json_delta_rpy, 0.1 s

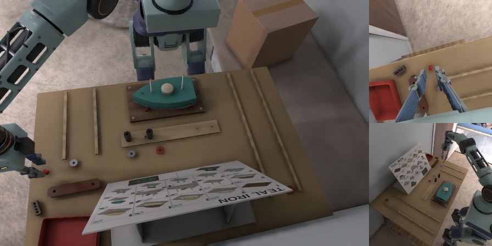R 530 -478 59, 1 0 -100, -100 0 -1, 27. Base. Camera 795 -154 747, -43 16 -89, 20 98 7

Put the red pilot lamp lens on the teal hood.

{"arm": {"position": {"x": -0.1, "y": -0.5, "z": -5.9}}}
